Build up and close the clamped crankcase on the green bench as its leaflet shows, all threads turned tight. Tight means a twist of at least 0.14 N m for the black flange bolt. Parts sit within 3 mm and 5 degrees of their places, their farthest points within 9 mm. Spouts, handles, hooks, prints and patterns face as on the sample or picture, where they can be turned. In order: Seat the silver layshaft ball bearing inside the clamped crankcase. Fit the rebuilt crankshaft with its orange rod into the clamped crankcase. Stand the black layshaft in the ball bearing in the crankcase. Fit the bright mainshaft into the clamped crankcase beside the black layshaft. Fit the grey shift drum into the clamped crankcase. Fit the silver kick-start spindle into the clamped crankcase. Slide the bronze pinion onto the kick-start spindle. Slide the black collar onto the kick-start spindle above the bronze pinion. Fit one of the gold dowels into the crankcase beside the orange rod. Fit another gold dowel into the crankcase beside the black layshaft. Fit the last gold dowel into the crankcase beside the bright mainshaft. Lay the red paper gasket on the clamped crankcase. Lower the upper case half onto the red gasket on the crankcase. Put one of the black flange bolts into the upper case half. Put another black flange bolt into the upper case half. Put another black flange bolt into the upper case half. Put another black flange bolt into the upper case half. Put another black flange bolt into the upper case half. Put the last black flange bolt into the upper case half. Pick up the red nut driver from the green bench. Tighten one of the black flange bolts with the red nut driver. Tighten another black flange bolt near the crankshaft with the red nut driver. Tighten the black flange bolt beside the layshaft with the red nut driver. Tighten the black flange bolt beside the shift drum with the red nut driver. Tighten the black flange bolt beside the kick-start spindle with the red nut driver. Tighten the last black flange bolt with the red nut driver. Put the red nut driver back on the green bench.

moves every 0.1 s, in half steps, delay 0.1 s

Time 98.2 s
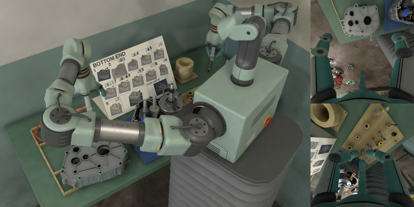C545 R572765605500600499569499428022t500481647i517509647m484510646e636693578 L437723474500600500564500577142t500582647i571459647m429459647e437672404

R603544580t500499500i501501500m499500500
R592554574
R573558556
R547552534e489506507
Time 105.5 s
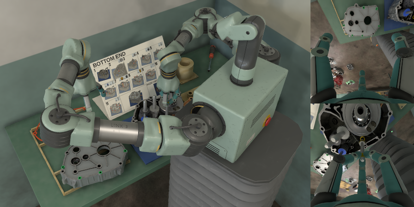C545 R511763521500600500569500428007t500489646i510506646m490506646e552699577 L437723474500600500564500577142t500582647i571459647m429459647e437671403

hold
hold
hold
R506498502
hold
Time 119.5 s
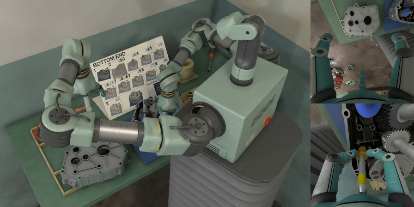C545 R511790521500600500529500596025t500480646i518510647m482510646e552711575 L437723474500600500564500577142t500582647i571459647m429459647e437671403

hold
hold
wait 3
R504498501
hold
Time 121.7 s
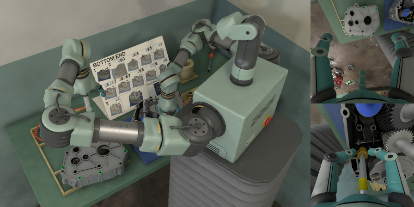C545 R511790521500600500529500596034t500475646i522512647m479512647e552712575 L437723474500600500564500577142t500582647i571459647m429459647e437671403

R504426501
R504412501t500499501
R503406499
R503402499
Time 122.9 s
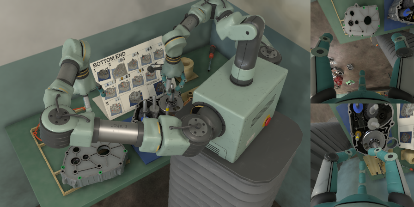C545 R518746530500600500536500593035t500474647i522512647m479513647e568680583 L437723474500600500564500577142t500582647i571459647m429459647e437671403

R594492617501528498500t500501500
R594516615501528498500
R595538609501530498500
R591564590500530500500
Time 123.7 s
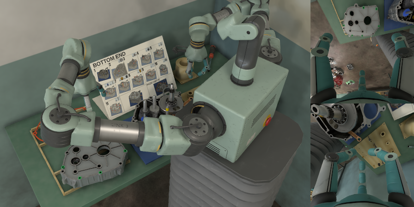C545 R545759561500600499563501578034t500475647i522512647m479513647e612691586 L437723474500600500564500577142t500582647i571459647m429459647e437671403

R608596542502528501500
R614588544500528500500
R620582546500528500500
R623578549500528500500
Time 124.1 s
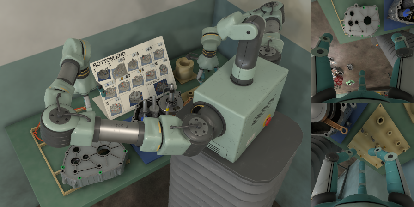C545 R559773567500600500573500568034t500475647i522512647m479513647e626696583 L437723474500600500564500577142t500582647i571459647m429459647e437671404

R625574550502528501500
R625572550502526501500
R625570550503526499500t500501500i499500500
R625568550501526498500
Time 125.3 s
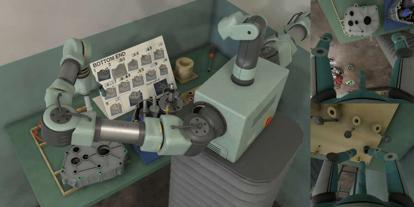C545 R615809590500600500595500532033t500476647i521512647m479513647e653697567 L437723474500600500564500577142t500582647i571459647m429459647e437671404

hold
R503504499
hold
hold
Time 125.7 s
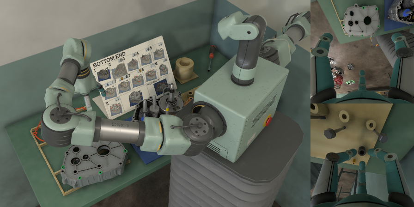C545 R616812591500600500595500531033t500476647i521512647m479513647e652697568 L437723474500600500564500577142t500582647i571459647m429459647e437671404

hold
hold
hold
R499498497
R497498497
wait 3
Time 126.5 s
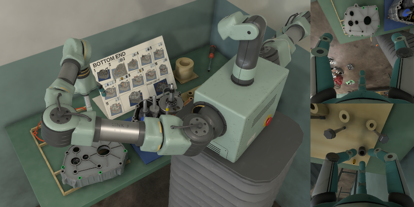C545 R616813591500600500595500531033t500476647i521512647m479513647e652697568 L437723474500600500564500577142t500582647i571459647m429459647e437671404

R499506497
R499516497
R499524497
R499526497t500505500i496498500m504498500
R499520497t500506500i495497500m504497500
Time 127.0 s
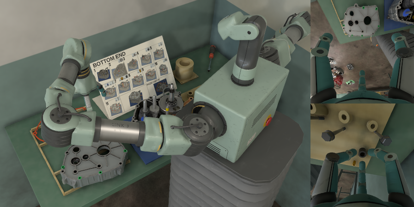C545 R616815591500600500595500531033t500476647i521512647m479513647e651698569 L437723474500600500564500577142t500582647i571459647m429459647e437671404

R498512499t500506500i495497500m504497500
Rt500506500i495497500m505497500
Rt500506500i495497500m505498500
Rt500502499i498499499m501499499
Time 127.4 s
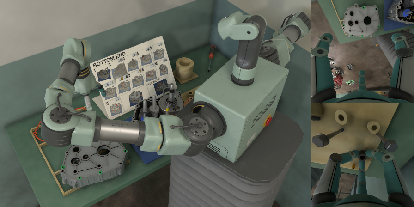C545 R616818591500600500595500531020t500484647i516509647m483510647e649700570 L437723474500600500564500577142t500582647i571459647m429459647e437671404

Rt500504497i493496496m506496496
Rt500508495i488493493m512493493
Rt500511494i485492491m515492492
R501496496i486493492
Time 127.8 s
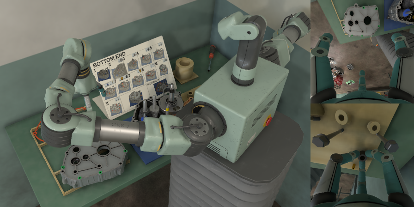C545 R616818591500600500595500531018t500485646i515508647m484509646e649700570 L437723474500600500564500577142t500582647i571459647m429459647e437671404

R501484496t500510496
R501468496
R499444497
R499424497
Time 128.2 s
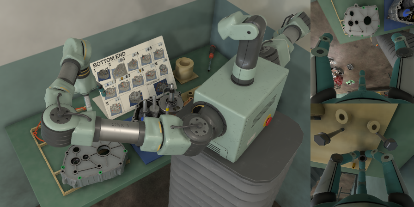C545 R616817591500600500595500531017t500485646i514508646m484509646e650699570 L437723474500600500564500577142t500582647i571459647m429459647e437671404

R491414495500498500500
R479416488500496500500
R445428476500490500500
R410444461500482500500
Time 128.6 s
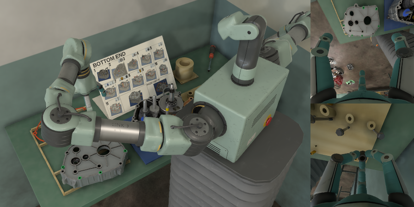C545 R615805591500600500595500532017t500485646i514508646m484509646e656695565 L437723474500600500564500577142t500582647i571459647m429459647e437671404

R382454451500476500500
R369458446500474500500
R363458444500474500500
R364458442500474500500
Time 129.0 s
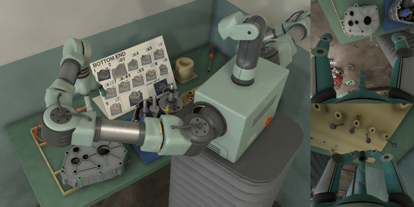C545 R599797584500600500591500542017t500485646i514508646m484509646e653695568 L437723474500600500564500577142t500582647i571459647m429459647e437671404

R364456440500474500500i486494493e413524558
R366454441500472500500e400518559
R367448443502472501500e392510558
R369440444500472500500
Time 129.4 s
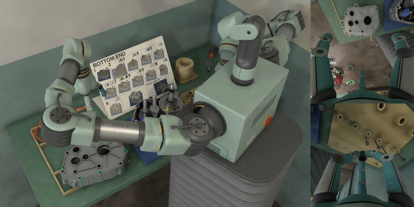C545 R575790574500600500583500556017t500486646i514508646m484509646e636700578 L437723474500600500564500577142t500582647i571459647m429459647e437671404

R373430445500472500500
R379420447499472502500
R388408451499470502500
R396398454499470502500
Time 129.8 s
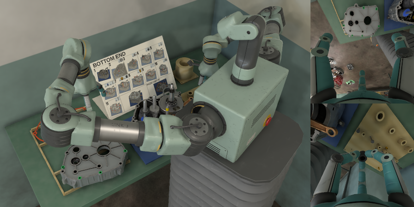C545 R555780566500600500574500568017t500486646i514508646m484509646e618699585 L437723474500600500564500577142t500582647i571459647m429459647e437671404

R408386456500470500500
R418378457500472500500
R420380450500470500500
R421388437500470500500i486495493m515493493
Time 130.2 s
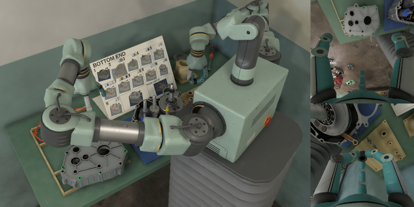C545 R542765561500600500563500577017t500486646i514508646m484509646e606694587 L437723474500600500564500577142t500582647i571459647m429459647e437671404

R417412417500468500500
R415440399500468500500
R416472385500468500500
R420500375500470500500
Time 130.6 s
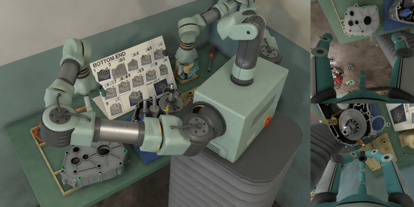C545 R527749547500600500547500588017t500486646i514509646m483509646e582685587 L437723474500600500564500577142t500582647i571459647m429459647e437671404

R427528373500472500500
R433548380500476500500
R448566402498480499500
R462572429497486501500
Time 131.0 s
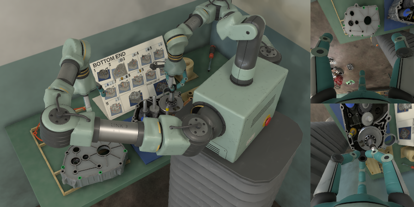C545 R515754528500600501534499594017t500486646i514509646m483509646e558689580 L437723474500600500564500577142t500582647i571459647m429459647e437671403

R482566457499492502500
R493554478499496502500
R501540492
R503532499
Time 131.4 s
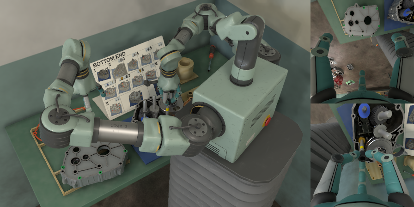C545 R512763521500600500530500596017t500486646i514509646m483509646e552695577 L437723474500600500564500577142t500582647i571459647m429459647e437671403

R502532501
R502536501
R502546501
R504556499
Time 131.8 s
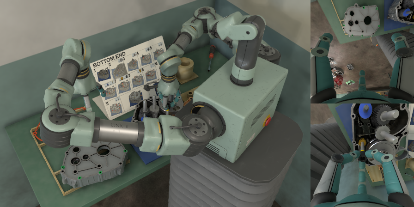C545 R511769521500600500529500596017t500486646i514509646m483509646e552698577 L437723474500600500564500577142t500582647i571459647m429459647e437671403

R504564499
R504566499m516494492
R504562499
R503556499
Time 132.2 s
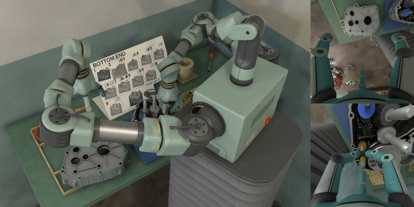C545 R511778521500600500529500596017t500486646i514509646m484509646e552705576 L437723474500600500564500577142t500582647i571459647m429459647e437671403

R503546499
R502536501
hold
R504510501
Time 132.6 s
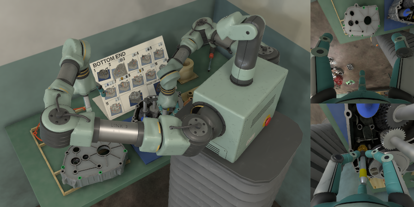C545 R511787521500600500529500596017t500486646i514509646m484510646e552711575 L437723474500600500564500577142t500582647i571459647m429459647e437671403

hold
hold
hold
R501496498t500504498i493497497m508496497
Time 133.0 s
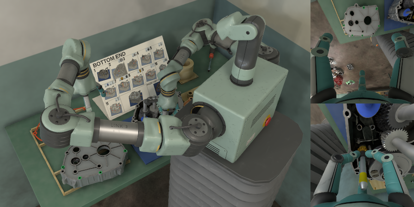C545 R511788521500600500529500596017t500486646i514509646m484510646e553711575 L437723474500600500564500577142t500582647i571459647m429459647e437671403

R499494497t500501500i499500500m501500500
Rt500498500i501501500m499501500
Rt500497500i502501500m498501500
Rt500496499i503502499m497502499
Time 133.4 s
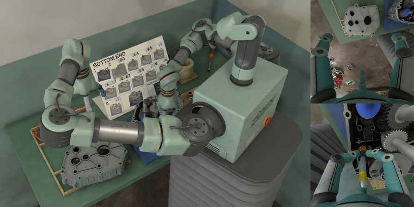C545 R511787521500600500529500596021t500484647i516510647m482511647e552711575 L437723474500600500564500577142t500582647i571459647m429459647e437671403

Rt500497500
R503496499t500496500m498501500
Rm500499500
Rt500497500
Rm501499500
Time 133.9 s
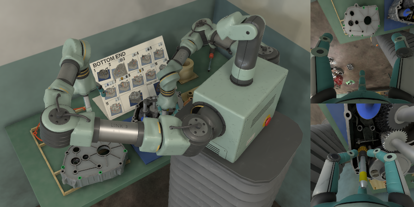C545 R511787521500600500529500596028t500479646i519512646m480512646e552711575 L437723474500600500564500577142t500582647i571459647m429459647e437671403

R504498501i501500501
R506498502
hold
hold
hold
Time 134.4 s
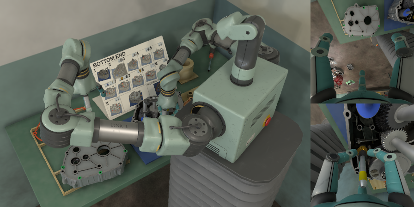C545 R511787521500600500529500596029t500478646i520512647m481511646e552711575 L437723474500600500564500577142t500582647i571459647m429459647e437671403

hold
R503486499
R503472499
R502448501
R503428499
R503414499
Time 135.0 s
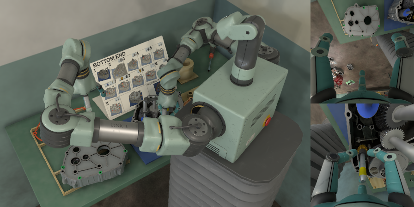C545 R511783521500600500529500596029t500478646i520512647m481511646e552707576 L437723474500600500564500577142t500582647i571459647m429459647e437671403

R504410499
R504406501
R504404506
R511398523
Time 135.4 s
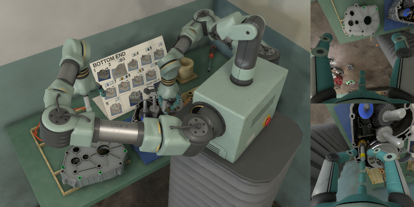C545 R511771521500600500529500596029t500478646i520512647m481511646e552700577 L437723474500600500564500577142t500582647i571459647m429459647e437671403

R520396545i499499499
R531406577t500503499i494496498m504497499
R540424602t500501500i499499500m501499500
R550452620t500502499i497498499m503498499
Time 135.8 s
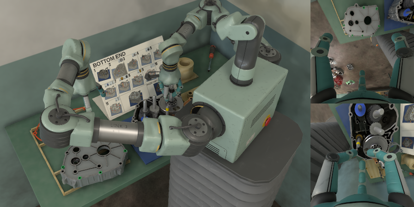C545 R514754529500600500529500596025t500479646i517510646m482510646e563686582 L437723474500600500564500577142t500582647i571459647m429459647e437671403

R559474626t500500501i502501501m499501501
R568500623t500502500i497498499m503498499
R577522615t500500501i501501501m499501501
R584544603
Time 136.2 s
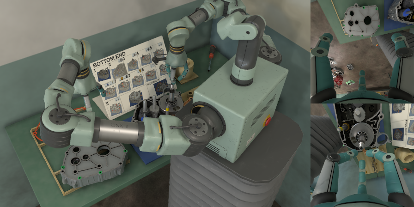C545 R522750548500600499529501596022t500480646i516509646m484509646e584684587 L437723474500600500564500577142t500582647i571459647m429459647e437671403

R591562590502498501500i500500501m500500501
R594576575i501500500m500500501
R597584561t500501500i499499500m501499500
R600590547i501500500
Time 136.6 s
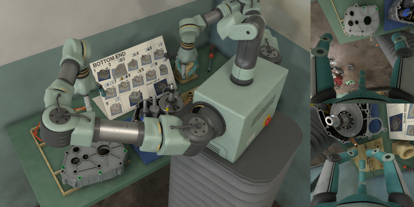C545 R534758561500600500529501596024t500480647i517510647m483510647e599688588 L437723474500600500564500577142t500582647i571459647m429459647e437671403

R603594533i499500500
R606596517
R607596503t500501500i499499500m502499500
R609594486m501500500
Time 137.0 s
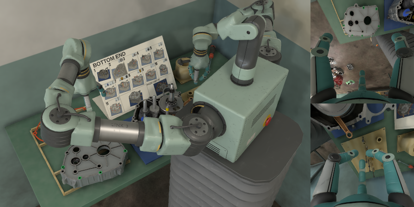C545 R549773568499600500528500596023t500481647i516510647m483509647e615695586 L437723474500600500564500577142t500582647i571459647m429459647e437671403

R607592475500498500500m501500500
R607588462
R606588455t500501500i499500500m501499500
R603586450m500499500
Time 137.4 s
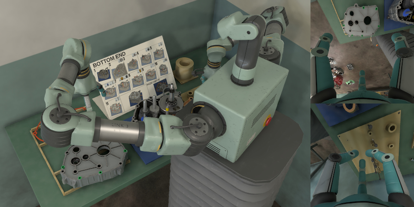C545 R566788566500600500528500596021t500481647i516509647m485509647e629700581 L437723474500600500564500577142t500582647i571459647m429459647e437671404

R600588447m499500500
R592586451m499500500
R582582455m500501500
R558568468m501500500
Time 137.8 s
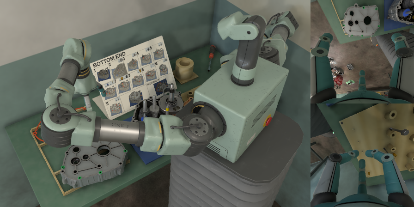C545 R582802558500600500528500596020t500482647i515509647m484509647e637704577 L437723474500600500564500577142t500582647i571459647m429459647e437671404

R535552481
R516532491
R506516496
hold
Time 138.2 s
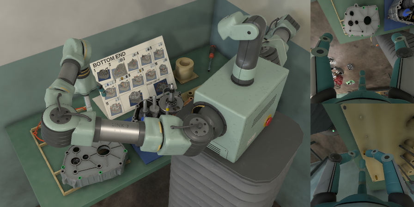C545 R589813555500600500528500596019t500482647i515509647m485509647e638707576 L437723474500600500564500577142t500582647i571459647m429459647e437671404

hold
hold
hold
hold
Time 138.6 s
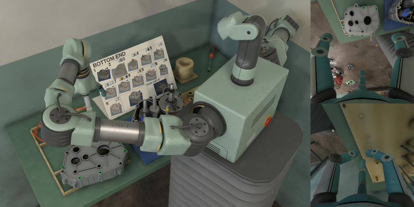C545 R590813555500600500527500596019t500482647i515509647m485509647e638707576 L437723474500600500564500577142t500582647i571459647m429459647e437671404

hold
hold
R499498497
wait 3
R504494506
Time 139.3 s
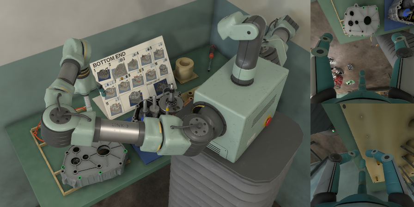C545 R589813554500600500527500596019t500482647i515509647m485509647e638708576 L437723474500600500564500577142t500582647i571459647m429459647e437671404

R511488517
R522480540
R532474558
R537482575
